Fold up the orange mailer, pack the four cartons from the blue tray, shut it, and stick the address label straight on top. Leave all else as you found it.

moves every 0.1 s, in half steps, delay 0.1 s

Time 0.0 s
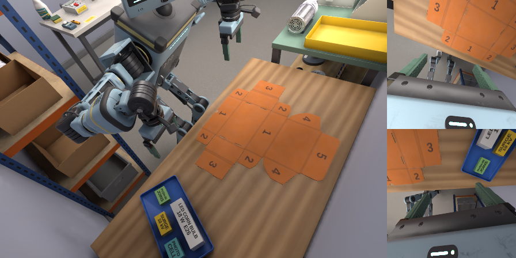C552 R449648346500600500452500412110e377621356 L516631436500600501452501412110e533589509

hold
B504498494
B512491479
B521484461
B527479451
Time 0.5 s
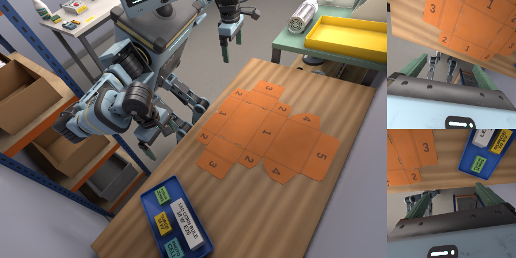C552 R442648340500600499446499416110e370621353 L514630425500600500447500415110e536589497

B527480454
B520486467
B508494485
hold
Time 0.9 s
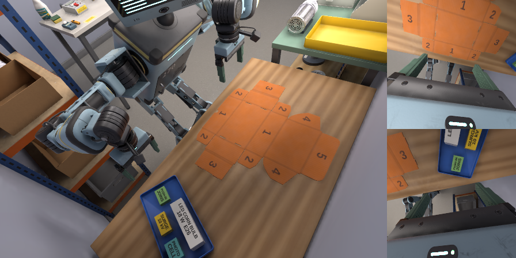C552 R430649327500600500438500422110e360621349 L510631404500600501439501421110e540589474

hold
hold
hold
hold
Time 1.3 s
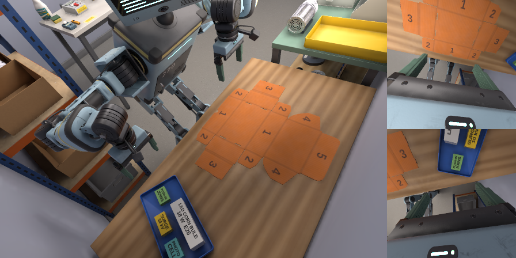C552 R430648328500600500438500421110e360621350 L510631406501600501439501421110e540589475

hold
hold
hold
L497502497499500503500
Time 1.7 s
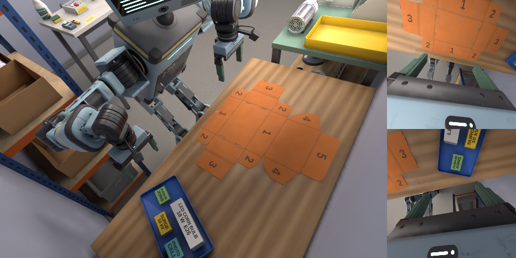C552 R430648328500600500438500421110e360621350 L510631406501600501439501421110e540589475

L490504497498500505500
L485504494496502508500e501498504
L482506491496502512500e499494504
L478506491494500515500e501496504
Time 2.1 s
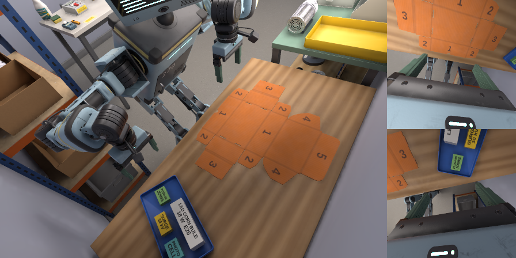C552 R430648328500600500438500421110e360621350 L508631405496600498438496421110e540589475

L475506489493500517500e504500505
L470506487492500520500e504500505
L467504484491500522500e502496506
L464500481489500525500e504500507
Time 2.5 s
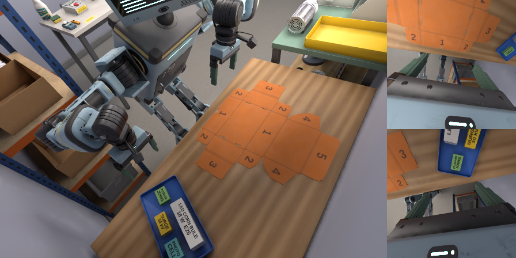C552 R430648328500600500438500421110e360621350 L502633402482598493440484422110e540589476

L461500479488498527500e505500509
L461498478487494530500e505498509
L460492476485492530500e506496511
L461488471484490533500e506498511
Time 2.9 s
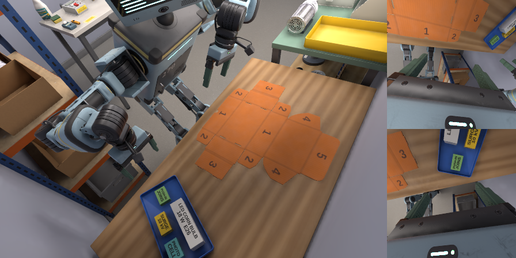C552 R430648328500600500438500421110e360621350 L492632397460590482449462423110e541588479

L464484468484488535500e506498511
L471480464483484536500e508500510
L476476460483480536500e508502512
L485474456483476536500e506500513
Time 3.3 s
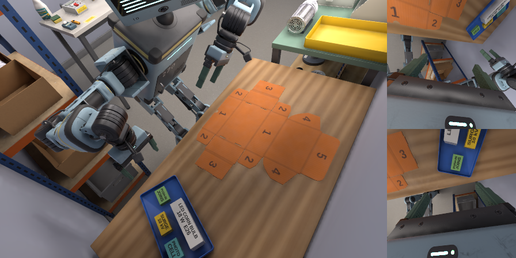C552 R430648328500600500438500421110e360621350 L485628389441573466472441424110e543588481

L496468453481472536500e507496514
L510466450483466536500e508496516
L525468449484462535500e507498514
L539472448484458533500e507498514
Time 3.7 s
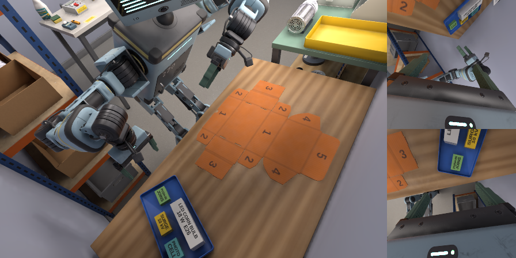C552 R430648328500600500438500421110e360621350 L486622379436553445503430429110e544587483

L555474450483454531500e508498516
L572480452486450528500e508498516
L589488457490446527500e507498514
L603494462491442524500
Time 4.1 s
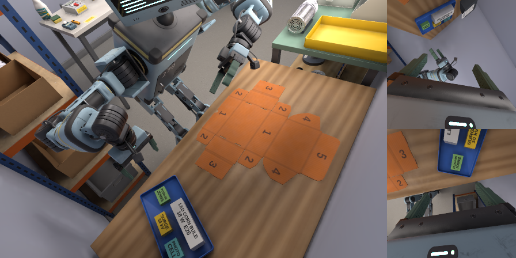C552 R430648328500600500438500421110e360621350 L502617367455531416548429448110e545587487

L616502473494438525500
L623506481498434530500e506500513
L625506489501432540500e504502507
L625504495502428554500e503504501
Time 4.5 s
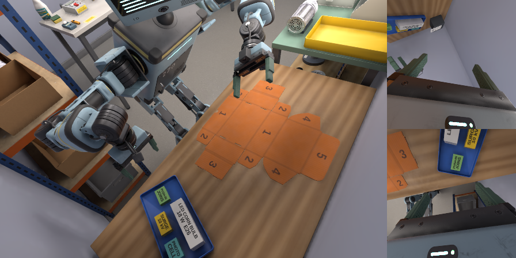C552 R430648328500600500438500421110e360620350 L525618363489523403577441477110e547587489

L618500500497424573500
L605500504492424587500
L590506509488426595500e501516485
L576518518488428595500e498512482
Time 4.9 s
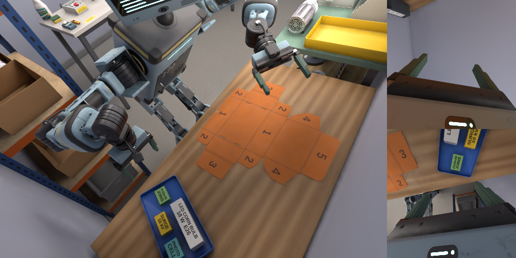C552 R430648328500600500438500421110e360621350 L550618363530527408596494529110e548589489

L565530529489428592500e501516485
L557542537490428588500e504522488
L547552545494428582500e502520489
L533558552499430577500
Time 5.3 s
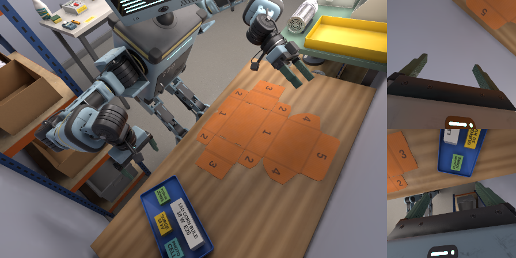C552 R430648328500600500438500421110e360621350 L565628372551553432540555573110e548594485

L519558557503432571500
L511560562508436565500
L503558564512440559500
L501556565516448552500
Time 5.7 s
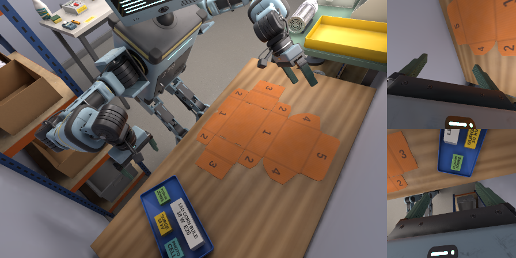C552 R430648328500600500438500421110e360621350 L568640385544580460471555579110e550599484

L502550567519454544500
L504544568521462537500
L508540565521468531500e513530506
L511538562522474526500
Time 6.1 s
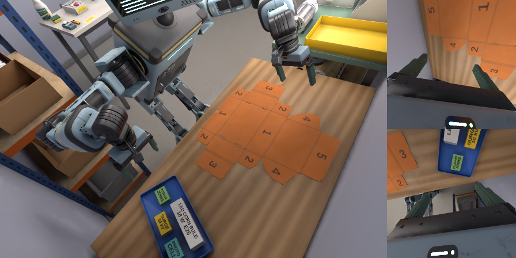C552 R430648328500600500438500421110e360621350 L568650400527595485436530570110e552604485

L512534559520480523500
L512526555519486519500
L510524547517488518500
L507518540513490514500
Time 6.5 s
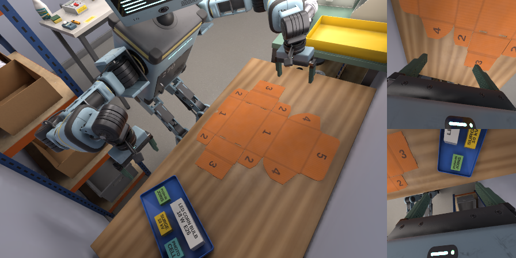C552 R430648328500600500438500421110e360621350 L571656411514599500425511565110e554607487

L504514530511494509500
L503510522508496506500
L503506514504498505500
L502502506
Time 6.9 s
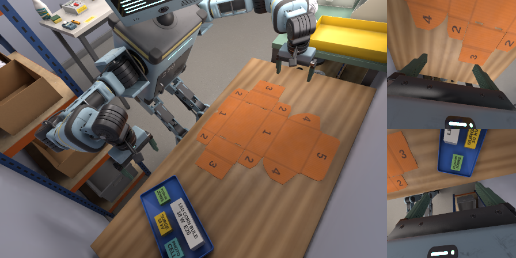C552 R430648328500600500438500421110e360621350 L572659417507599508421501562110e555610488

hold
hold
hold
R504500499500498500500 L500500500
R512498498500494500500
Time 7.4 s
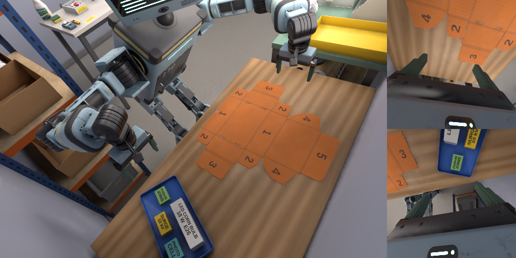C552 R430648328500600500438500421110e360621350 L572659417506599508421500562110e555610489

R524498496500490500500
R535496492500484500500
R544496491500480500500
R555496494500476500500
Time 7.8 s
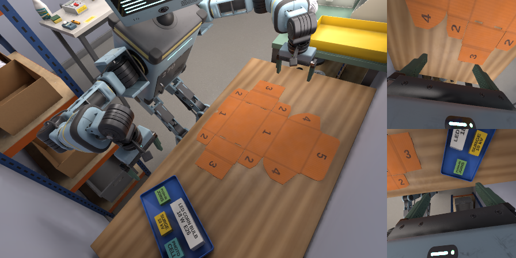C552 R438648327500600500448500415110e367619346 L572659417507599508421500562110e555610489

R566496494500470500500
R576496495498466501500
R585498501498464501500
R593500506500460500500e581480483
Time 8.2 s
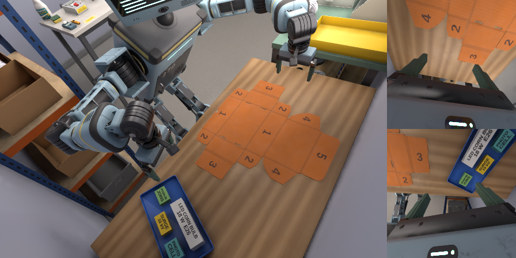C552 R452647326499600499467499405110e377616343 L572659417507599508421500562110e555610489

R599502511500458500500e587478487
R603506516500456500500e592482492
R607508523500454500500e596488497
R610510530499454498500e596488503
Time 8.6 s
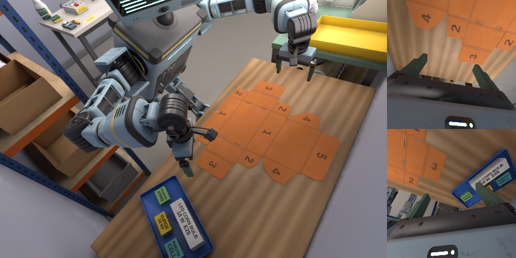C552 R474648329499600500500500400110e397612340 L572659417507599508421500562110e555610489

R608512539499454498500
R604514545500454500500
R602516550500456500500
R596520552500458500500e589498526
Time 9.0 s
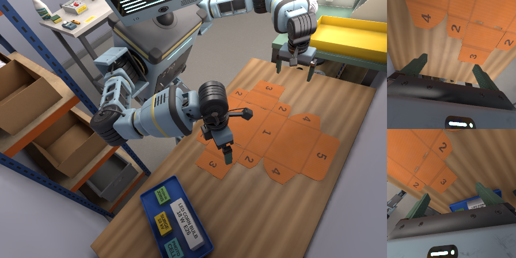C552 R500651340499600499539500408110e424611343 L572659417507599508421500562110e555610489

R588520554501460497500e584500528
R581518557501462497500e572504530
R572518556499464498500e568506532
R562518553499468498500e559506530
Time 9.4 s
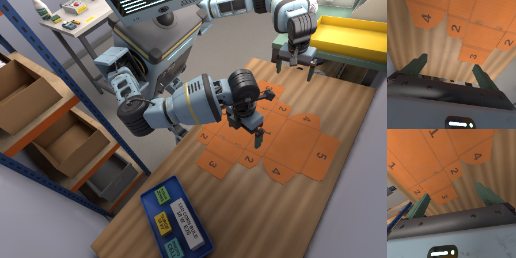C552 R518656352499600500564500423110e441611349 L572659417506599508421500562110e555610489

R552514548501474497500e548502528
R542512543502478499500
R531512534500482500500
R524510526500488500500
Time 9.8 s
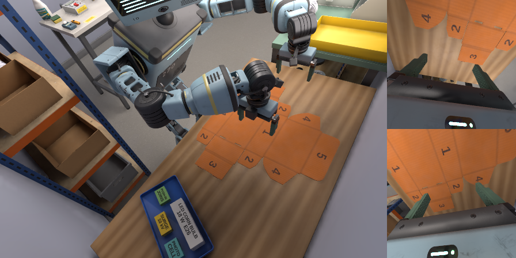C552 R527658361500600500576501435110e449612354 L572659417506599508421500562110e555610489

R513504514500492500500
R506500506
hold
hold
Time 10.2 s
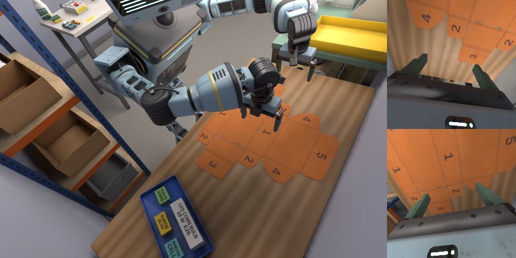C552 R530659363499600500579500439110e453613357 L572659417506599508421500562110e555610489

R499516498499500498460 L500514500502500499460
R499530498499500498460 L500530500502498499460
R500536500500502500460 L500536500500498500460
R500534500500502500460 L500534500500500500460
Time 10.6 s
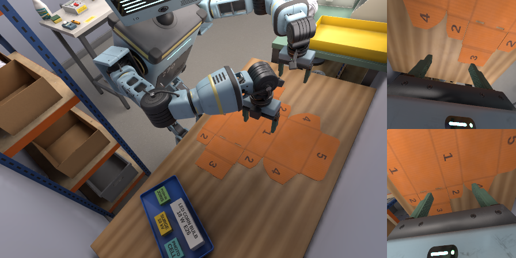C552 R530663363500600500579500439086e452614356 L572663417507599508421500561082e555611488

R500534500500500500460 L500534500500500500460
R498534501500500500460e497510497 L500534500500500500460
R500530500500500500466 L501532502501500502470
R500526500 L500526500
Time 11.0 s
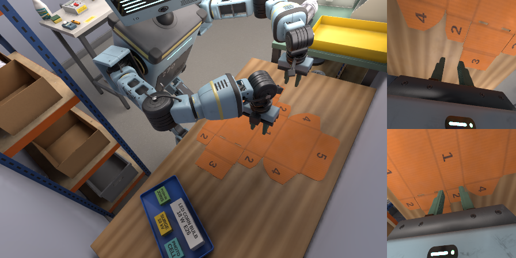C552 R530671363500600500579500438021e452618355 L572671417506599509421500561017e556616489

R500520500 L500518500
R500510500 L500510500
hold
R500500500
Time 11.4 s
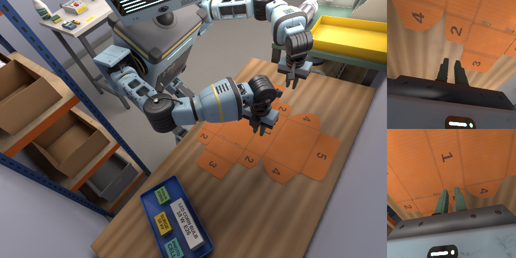C552 R530674363500600500579500438016e452620355 L572674417506599509421499561016e556618489

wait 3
R497544499 L499544503
R494586496 L495588504
R494594496e494544496 L495598504
R497574497e497532499 L496578501
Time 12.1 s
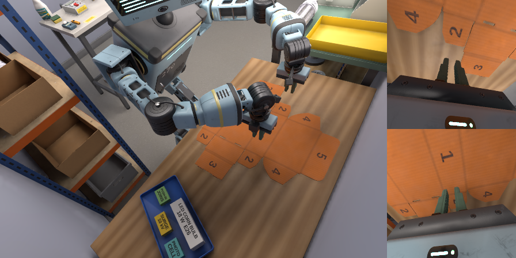C552 R529686363500600500579500438016e451627355 L571686418506599509421499561016e557625489

R497552499e498524501 L497554503
R500532500e499514503 L498532501
R500516500 L500514500
hold
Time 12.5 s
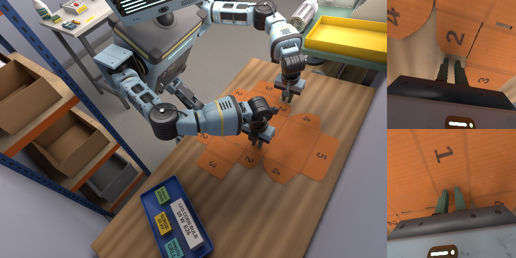C552 R529695362500600500579500438016e452630355 L571696418506599509421499561015e557629489

L500508500502500499500
hold
L499508496
R500512500 L489504487
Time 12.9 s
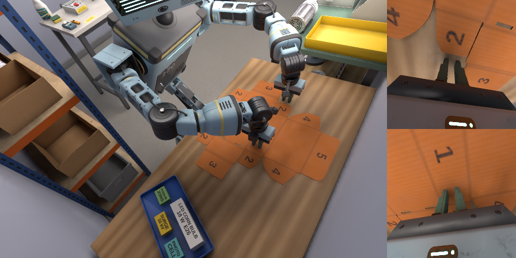C552 R529695362501600500579499438016e452630355 L571696418506599509421500561015e556629488

R500516500 L481498475500502500500
L481486475
L495476491
L506494504
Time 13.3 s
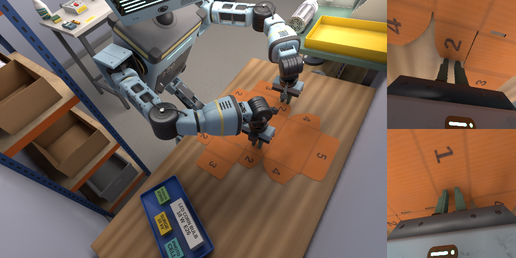C552 R529695362500600499579499438016e452630355 L568694416507599510421500562016e555628486

L513518514
L506520504
L490504484e494496489
L487484479e494484487
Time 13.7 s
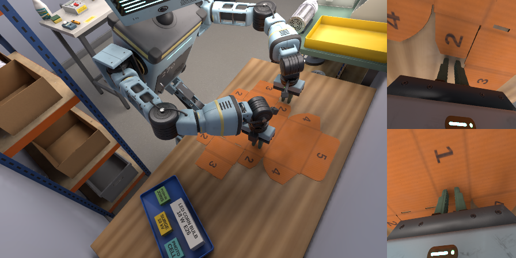C552 R529695362500600499579499438016e452630355 L569695417507599509421500562016e555629486

L493468486
L487456481
L480452473
L476458468
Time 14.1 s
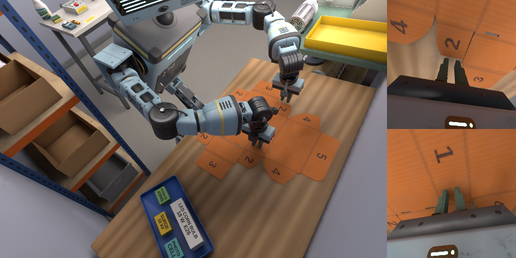C552 R529695362500600499579499438016e452630355 L567689414507599509421500562016e555626485

L472468461499500503500
L464486451496500506500
L460500446492500507500
L461518448488500508500e483510468
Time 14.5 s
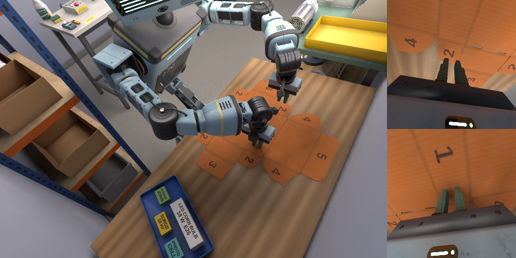C552 R529695362500600499579499438016e452630355 L560682406505600508421499562016e551624478

L465530453490500508500
L472540461493500504500
L479546469
L488544483
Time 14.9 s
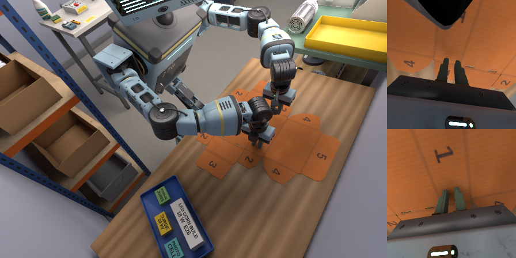C552 R529695362500600499579499438016e452630355 L552688395500600501421500562016e547627471

R497514497 L497536491
R482494479 L501522496
R464476455499500503500
R453474436495498504500
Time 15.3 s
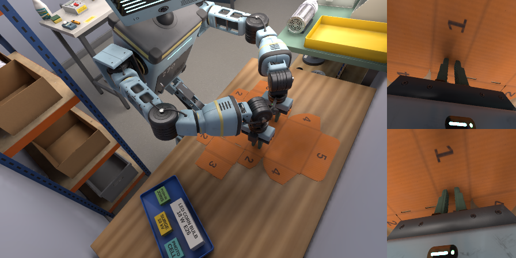C552 R526694359500600499579500438016e448629352 L551695393500600500422500562015e545631469

R446488430493498504500
R442498425493500504500e452488472
R445500426494500506500e459486478
R458510445494498506500
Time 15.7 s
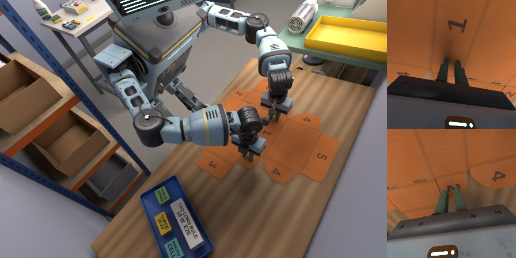C552 R514691343497600495579499439016e438627346 L551695393500600500422500562015e545631469

R473522465
R488528483
R498524494498500501500
R500516500
